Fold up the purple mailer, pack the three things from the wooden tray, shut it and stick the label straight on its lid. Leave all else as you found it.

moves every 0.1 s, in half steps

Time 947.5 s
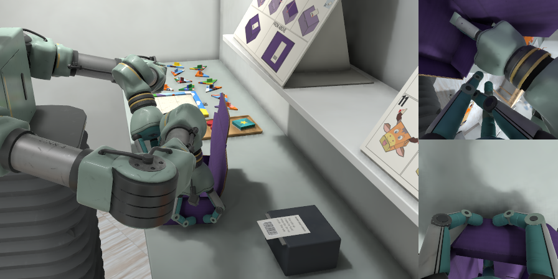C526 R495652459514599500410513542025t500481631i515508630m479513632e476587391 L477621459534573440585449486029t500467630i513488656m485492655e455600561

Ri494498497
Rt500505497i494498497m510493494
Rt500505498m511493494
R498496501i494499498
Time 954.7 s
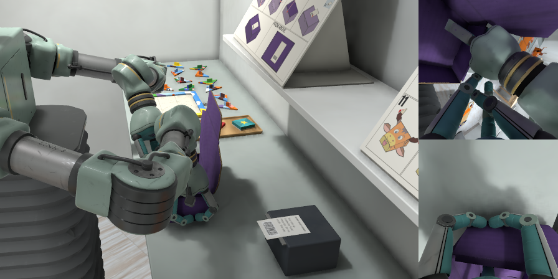C526 R492652461514599501409512539011t500488630i510504630m485509630e476589391 L477621460534573440585449486030t500467630i513487656m485492655e455600561

Rt499502499i491502495m517492486
Rt499502499i492503496m516492487
Rt499502499
Rt499502499
hold
L496498502500502500500
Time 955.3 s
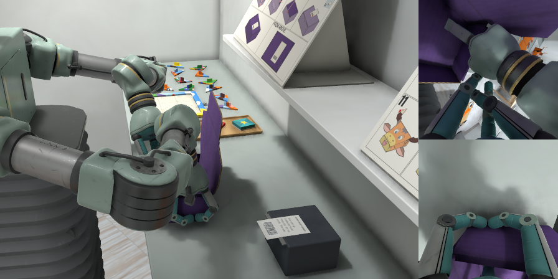C526 R493653461514599500409513539010t500488630i509504629m485509629e476588392 L477621459534573440585449486030t500467630i513487656m485492655e455600561

L491500500500504500500
L483504502500508500500
L470510502500516500500
L459516503500520500500
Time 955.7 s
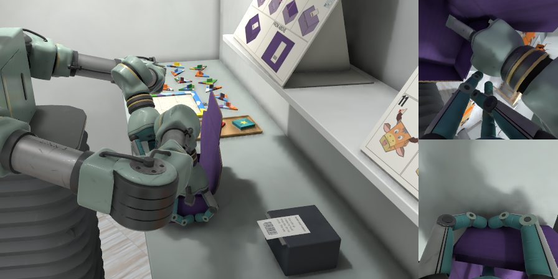C526 R493653461514599500409513539010t500488630i509504629m485509629e476588392 L474622459531573439584449482030t500467630i513487656m485492655e454601562

L459522503500520500500
L463526503500518500500
Rt499502499m515492488 L476524501
L486520503
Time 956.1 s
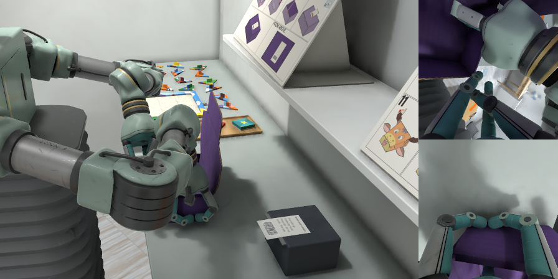C526 R493653461514599500409513539010t500488630i509504629m485509629e476588391 L469626460525573436582449475030t500467630i513487656m485492655e452604564

L494512501
hold
Rt499502499i491502496m515493489
Rt499502499
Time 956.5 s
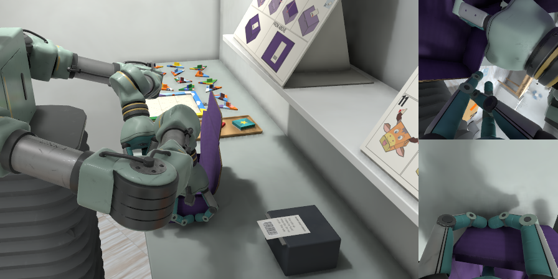C526 R493653461514599500409513539010t500488630i509504629m485509629e476588391 L469628460525573436582449474030t500467630i513487656m485492655e452605564

Rt499502499i491502495
L497498499
L497500499
L497504499
Rt499502498 L498512501
Rt499502498 L498516501
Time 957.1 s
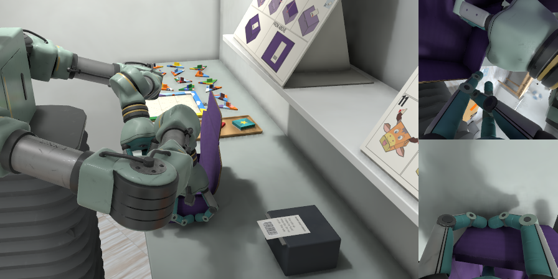C526 R493653461514599500409513539010t500488630i509504629m485509629e476588392 L469629460525573436582449474030t500467630i513487656m485492655e451606564

Rt499502498 L497520504
L497520504
Ri491502494 L497522504
Rm515493490 L497522504
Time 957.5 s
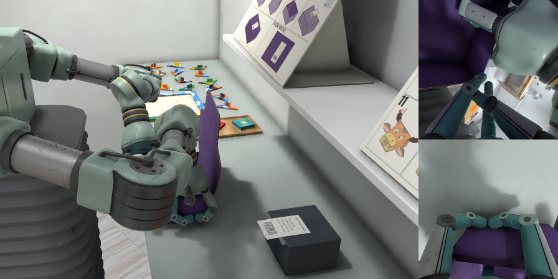C526 R493653461514599500409513539010t500488630i509503629m485509629e476588391 L469632460525572436582449474024t500467630i506493653m485492655e450608565

L496522502
L496518502i506495502
Rm514494491 Li511491504
Rt499503498 L497510499i513489505
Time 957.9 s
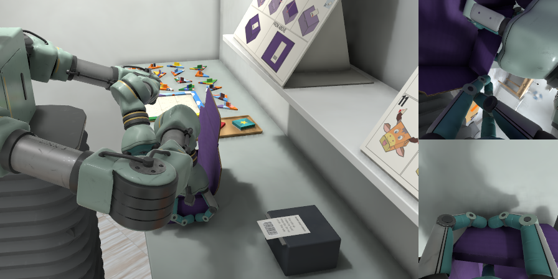C526 R493653461514599500409513539010t500488630i509503629m485509629e476589391 L469633461525572436582449475020t500467630i501497650m485492655e449610566

Rt499503498 Li514488505
Rt499503498i490502493 Li516486506
Rt499503498 Li518485506
Rt499503498 Li519484507
Rt499503498m514494492 L497512499i520482507
Rt499503498 L497518499i522481507
Ri490501493 L496526500i525479507
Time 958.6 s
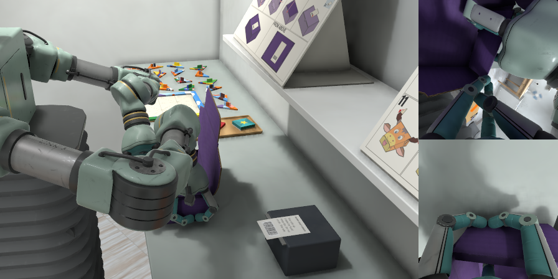C526 R493653461514599500409513539010t500488630i509503629m485509629e476589391 L469634461525572435582448475020t500467630i500497650m485492655e449610566

L496530500i527477507
Rt499504497i488500491m515493491 L496528500i533473508
Rt499505496i487500490m516493490
Rt499507495i485499488m517492488 Li539469508
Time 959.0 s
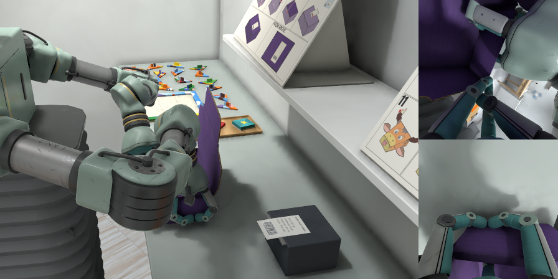C526 R492653461514599500409513539009t500488630i509503629m486509629e476589391 L469634461526571435581447475020t500467630i497500649m485492655e448611567

Rt499507494i485498487m518492487 Li541467508
Li543465508
Rt499507495m518492488 Li544464507
Rt499505496i487500490m514494492 Li547462507
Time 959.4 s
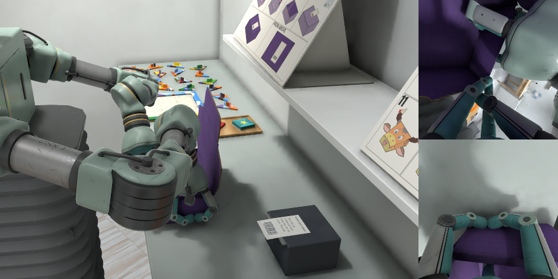C526 R492653461514599500409513539008t500489630i508503628m486509629e476589391 L469634461526571434581447475020t500466630i497499649m485492655e448612567

R497498499t499502498i490502493m510497495
R497500499t499500499i493503495m508498497 Li551459505
R497502499t499499500i495504497m506499498 Li552458505
Rt500498500i497504498m505500499 Li549460506
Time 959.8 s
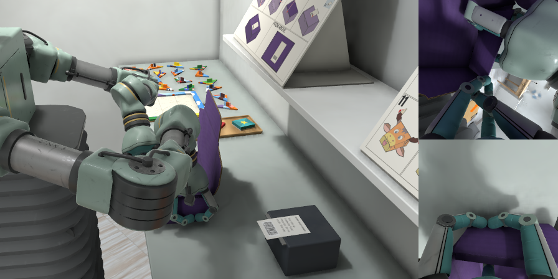C526 R493653461514599500409513539010t500488630i509503628m485510630e476589391 L469634462526571434581447475020t500466630i501497648m485492655e448611567

R497504499t500498501i497504499m504500499 Li549459505
Ri498504500m503500499 Li549459505
R496504497i499504500m503499499
Rt500503500i498501501m504496498 Li547459506
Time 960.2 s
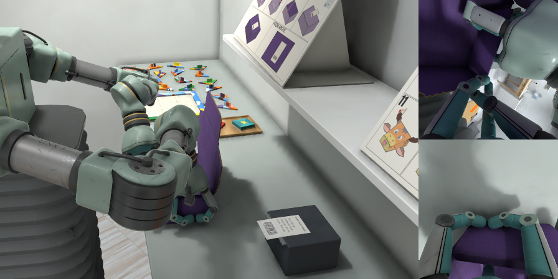C526 R493653461514599500409513539012t500487631i510503628m485510631e476589392 L469634462526571434581447475021t500466630i502496648m485492655e448611567

hold
Ri498501501 Li546459506
Li545459505
hold
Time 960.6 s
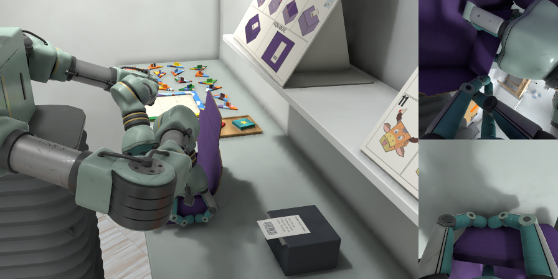C526 R492653461514599500409513539010t500488631i509502629m485509630e476589392 L469634462526571434581447475020t500466630i500497650m485492655e448611567

Rm504498499
L495518496i542459505
L495510494
L495500491
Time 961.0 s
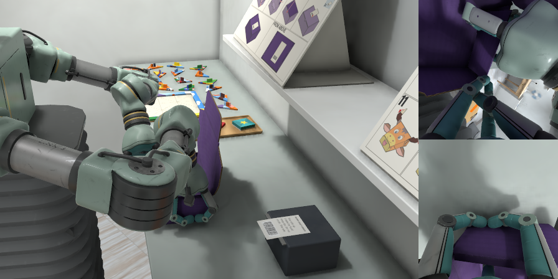C526 R492653461514599500409513539010t500488631i509503629m485509631e476589392 L469633461526571435581447475022t500466630i502495651m485492655e448611567

L495492489i543459504
L495488489i544459502
L494484492i542461501
R499502498 L495478494i527476500
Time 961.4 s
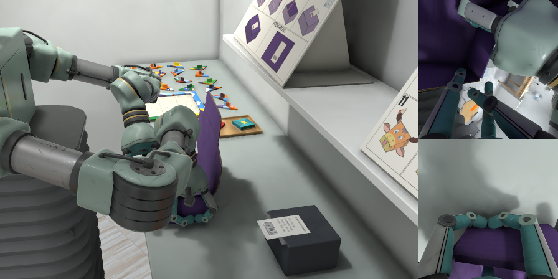C526 R492653461514599500409513539009t500489631i509503629m485509631e476589392 L469631460525573436582449474056t500466630i540459655m485492655e450609565

L496460497i498502500
L496454502i487515503
Rm504499499 L496456509i482521502
L495462521i484519500
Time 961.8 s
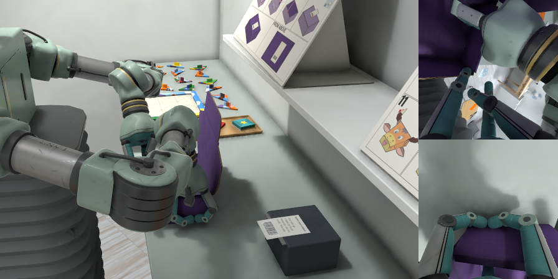C526 R492653461514599500409513539009t500489631i509503629m485509631e476589392 L469625460525573436582449474043t500466630i528474658m485492655e452605564

L492470538500498500500i488513499
Ri498502499 L486472565499496503500i489509498
L483470590498492505500i492506499
L482472606494482514500
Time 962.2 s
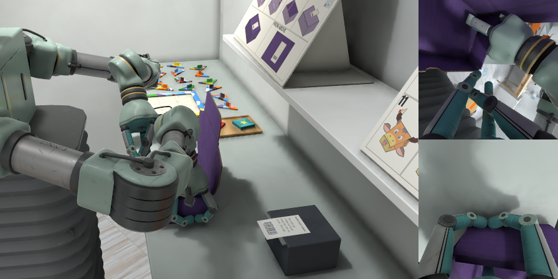C526 R492653461514599500409513539009t500489631i509503629m485510631e476589392 L467621470525573436584450477032t500466630i515486656m485492655e449602572

Ri498501499 L482478610488468529500
L487490606478450549500
L489502598471436566500e413538580
Rm504499499 L494510593466426578500e408546571
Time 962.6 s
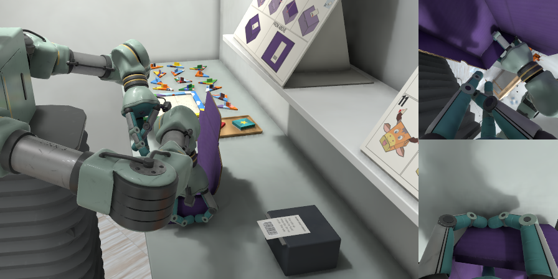C526 R492653461514599500409513539009t500489631i509503629m486510631e476589392 L465619486524572434596472505030t500466630i513487656m485492655e438604586

Rt500499500 L495514588462420584500e405548564
L497516587461418587500
L498516584462418589500
L499514581461420592500
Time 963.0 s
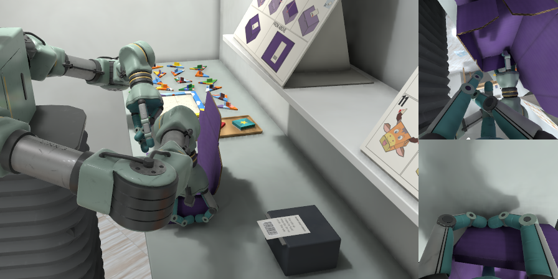C526 R492653461514599500409513539010t500488631i509503629m486510631e476589392 L465622500521568429586522546030t500466630i513487656m485492655e423611595

Rt500501500i497501499m505498499 L502514578462422593500
L502512575461426596500
L503512572461428599500
L505512572459430600500
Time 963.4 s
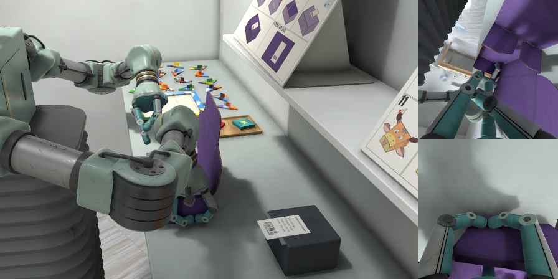C526 R492653461514599500409513539009t500488631i509503629m486509631e476589392 L465624511517562423539567563030t500466630i513487656m485492655e410616600

Ri496501499 L504512570459430600500
L507512566459432600500
L508512559459434600500
L515514546458438602500
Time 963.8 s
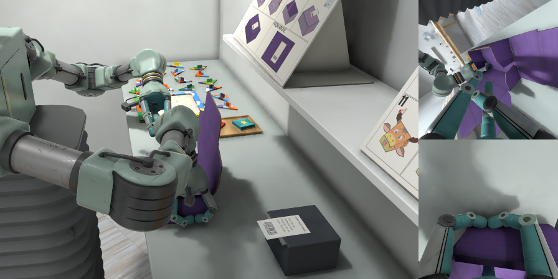C526 R492653461514599500409513539009t500489631i509503629m486509631e476589392 L466626522516552416476584548030t500466630i513487656m485492655e400619603

L521516532457442605500
L527518518456448603500
Rt500501500 L528518506458454598500
L525514501465462581500
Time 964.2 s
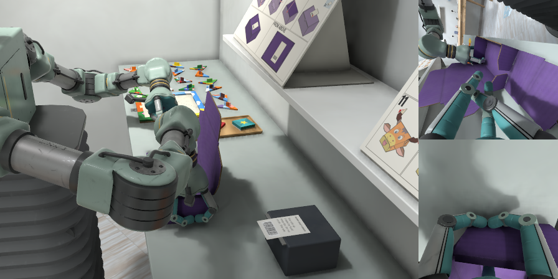C526 R492653461514599500409513539009t500489631i509503629m486509631e476589392 L470628525515540409425564516030t500466630i513487656m485492655e398624601

L520510499473472561500
L513504498483482538500
L505502497
hold
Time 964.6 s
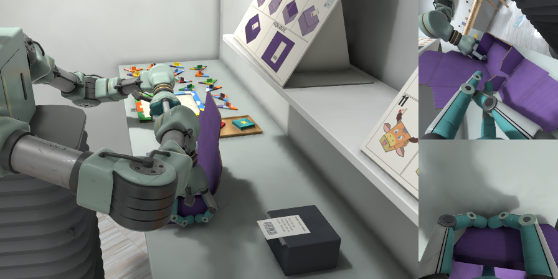C526 R492653461514599500409513539009t500489631i509503629m486509631e476589392 L472629525516534407412547502030t500466630i513487656m485492655e398627599

Ri496501498
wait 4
L498498496
hold
Rm505499498
hold
hold
Lt500506505i504498500m495497501
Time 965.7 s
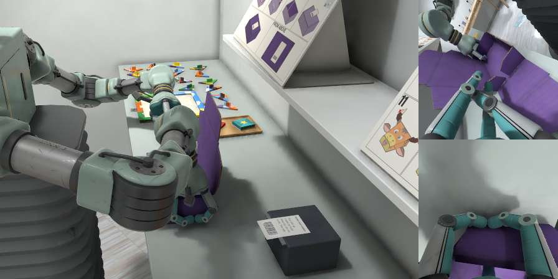C526 R492653461514599500409513539009t500489631i509503629m487509631e476589392 L472629524516534407412547502030t500467630i513487656m485492655e398627598

Lt500535521i526487501m474485502
Lt500569526i557471492m445468492
Lt500594514i569465480m434461480
Lt500601484i556471474m446468474
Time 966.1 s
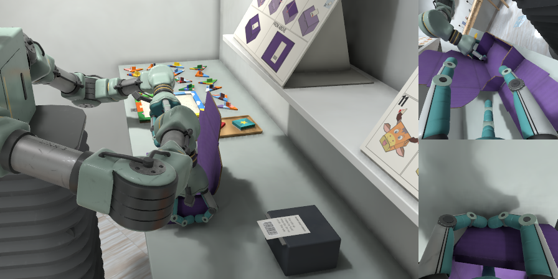C526 R492653461514599500409513539009t500489631i509503629m487509631e476589392 L472629524516534407412547502127t500549657i571458648m428459648e398627598

Lt500576471i535481476m466479476
Lt500541476
Lt500517487
Rt500500501 Lt500505495
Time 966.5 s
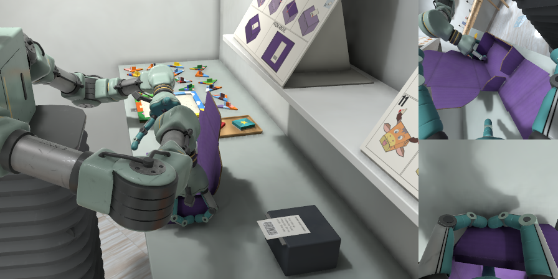C526 R492653461514599500409513539009t500489631i509503629m487509631e476589392 L472629524516534407412547502142t500608629i594445629m405445629e398627598

Lm499500499
Lt500501499
L500500491
L500508482
L503518467
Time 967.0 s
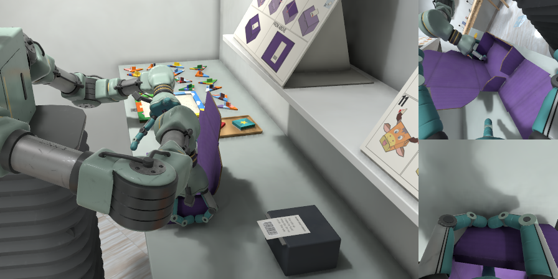C526 R492653461514599500409513539009t500489632i509503629m487509631e476589392 L473630524516534407412547502142t500609627i594445629m406446630e398627598

L505530453
L508534440
Rt500500499 L510534432e523538457
L511524425e528538454
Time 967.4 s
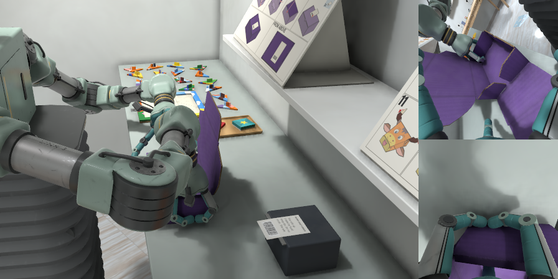C526 R492653461514599500409513539009t500489632i509503629m487509631e476589392 L474635516516534407412547502142t500609627i594445629m406446630e400632594

Rm504499499 L511514420
L511506425
L510500436
L506500454
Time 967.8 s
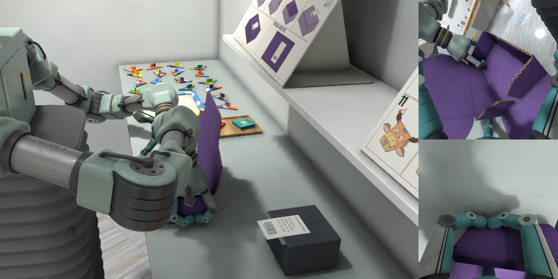C526 R492653461514599500409513539009t500488631i509503629m486509631e476589392 L476637504516534407412547502142t500609627i594445629m406446630e405636587

L502498472
L500498487
hold
hold
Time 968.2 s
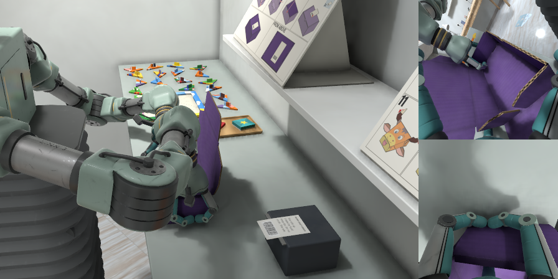C526 R492653461514599500409513539009t500488631i509503629m486509631e476589392 L476637501516534407412547502142t500609627i594445629m406446630e406637586

Rm504499498 L498496501t500495503i496503503m500499500
L497494504t500488510i489507509m500499500
L496492506i489507508
L497492508t500488510i490506508m500501500
L497490508t500501499i493504506
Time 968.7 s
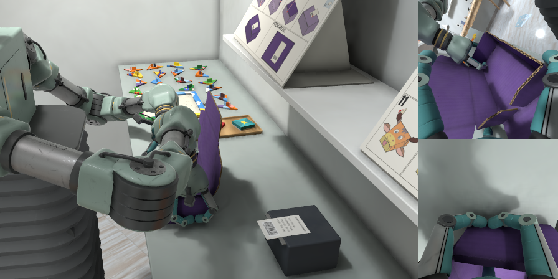C526 R492653461514599500409513539009t500488631i509503629m487509631e476589392 L476637502516534407412547502142t500598636i583452638m405445629e406637586

L498488505i495503504m499500500
L498486505t500498501i498501501m501500501
L498484505t500489506i491505504m508504506
L498484505t500488507i491505504m509505507
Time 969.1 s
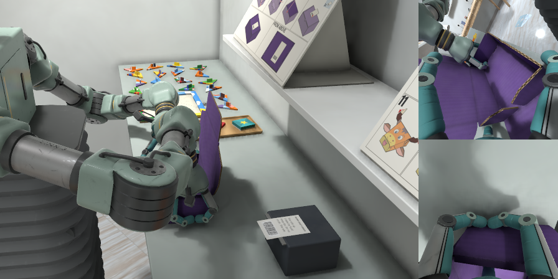C526 R492653461514599500409513539009t500488631i509503628m486509631e476589392 L476635503516534407412547502142t500596638i578455642m407446631e406636587

L497484504t500501499i498501501m502501500
L496486502t500499500i497502502m501501501
L496490502
Rm504499499 Lt500493505i493504504m506504505
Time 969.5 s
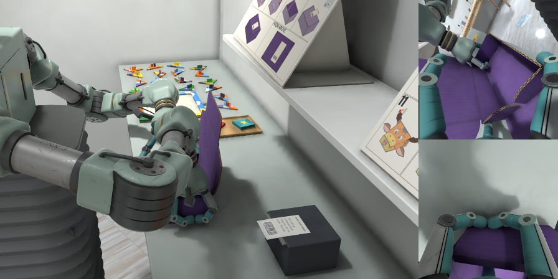C526 R492653461514599500409513539009t500488631i509503628m487509631e476589392 L476633504516534407412547502142t500592639i572459645m410448633e406635588

L498498501t500495504
L497502499
Rt500501500 L499504498t500495502i497501501m504503503
hold
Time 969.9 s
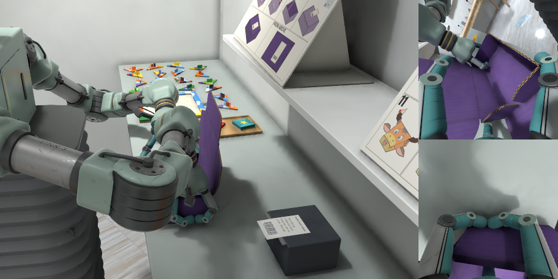C526 R492653461514599500409513539009t500488631i509503628m487509631e476589392 L476633504516534407412547502142t500591641i567462648m412448634e406635588

Ri496500499 Lt500496502
Rt500501500 Lm503504503
Rm505499499
hold
Ri495501498
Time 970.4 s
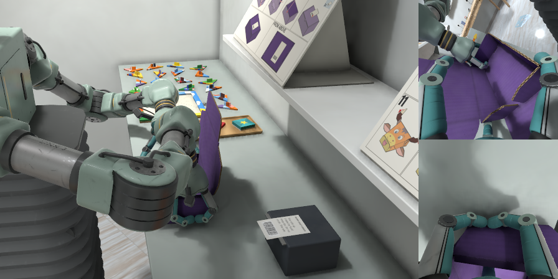C526 R492653461514599500409513539008t500489632i508502629m487509631e476589392 L476634504516534407412547502142t500591641i566462648m413449635e406635588

Rt500502500
hold
hold
Rt500501499
hold
hold
Lm503504503
hold
hold
hold
hold
hold
Lm503505503
hold
hold
Ri496501499m505498498
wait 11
Lt501496502
Lt501497502
Lt501497502
Lt501496502
Lt501496502
Lt501496502
Lt501496502
Lt501496502m504505503
Lt501496502
Lt501496502
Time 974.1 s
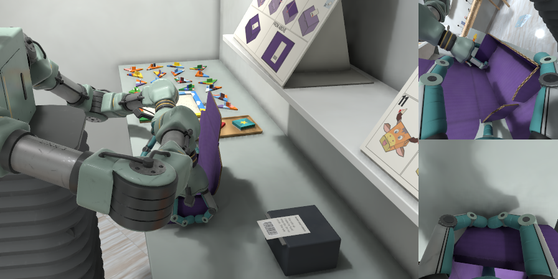C526 R492653461514599500409513539008t500489632i508502629m487509632e476589392 L476634504516535407412547502142t500591641i566462648m413450635e406635588

Lt501496502m503504503
Lt501496502
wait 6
Ri498503500m504498498 Lt501497501
hold
Ri498503501m503499499
Lt501495503i498502501m506506504
Lt501495503
Rt501500500i498503501 Lt501495503m505506504
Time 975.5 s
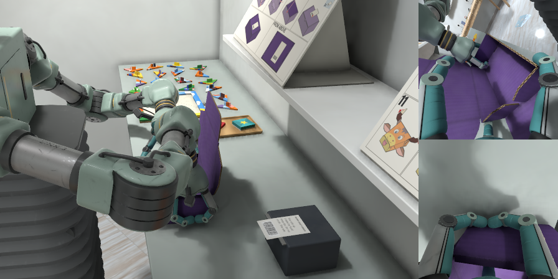C526 R492653461514599500409513539008t500489632i509503630m487509632e476589392 L476634504516534407412547502142t500589642i564463649m415452636e406635588

Lt501495503
Lt501495503i498501501m505505504
Lt501495502i497501501
Lt501494502i497501501m506505504
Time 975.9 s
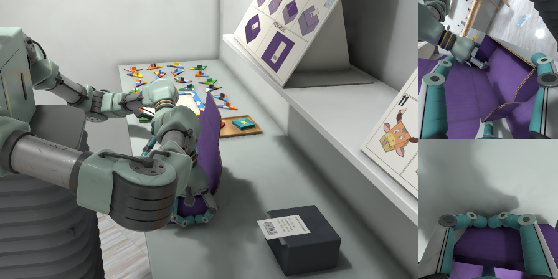C526 R492653461514599500409513539008t500489632i509503630m487509632e476589392 L476634504516535408412547502142t500587643i562464650m415452636e406635588

Ri498503500m502499499 Lt501493503i495503501m509507506
Lt501492504i494504502m510508507
Lt501492504i493504502m511508507
Lt501490504i493504501m511509507
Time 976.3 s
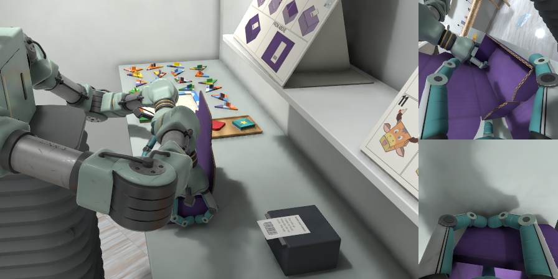C526 R493653461514599500409513539008t500489632i509503630m487509631e476589391 L476634505516535408412547502142t500585645i556468652m420454639e406635588

Lt501488504i493504500m511509506
Rm502499500 Lt501487505i493504500m512510507
Lt501488504i494504500m513511507
Lt501493503i501499500m508508505
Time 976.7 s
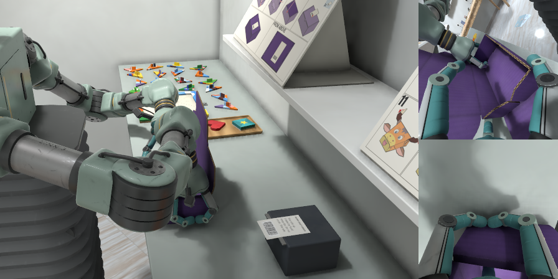C526 R493653461514599500409513539008t500489632i509503630m487509632e476589391 L476634505516535408412547502136t500581646i548473652m421455640e406635588

Lt501496502i507496499m504505503
Lt501498501i511493498m501504502
Lt501498501i511494498m500502501
Lt501498501i509495498m499501501
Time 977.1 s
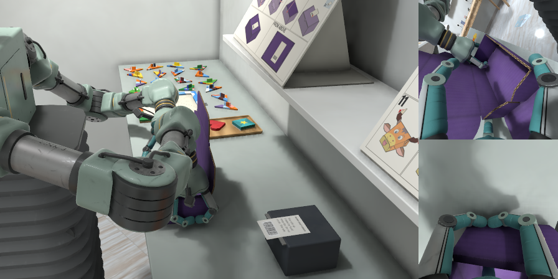C526 R493653461514599500409513539008t500489632i509503630m487509632e476589391 L476634505516535408412547502142t500585645i559466650m419453639e406635588

Lt500498501i507496498m500501500
Lt500498501i505497498m500501500
hold
Lt500496502i500500499m503502502
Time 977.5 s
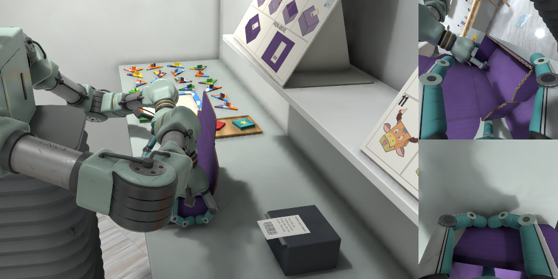C526 R493653461514599500409513539008t500489632i509503630m487509632e476589391 L476634504516535408412547502142t500586644i565463648m416452637e406635588

Lt500494503i496502501m505504504
Lt500492503i493504502m508506505
Lt500487504i487507503m513509507
Lt500481506i479512503m521514510
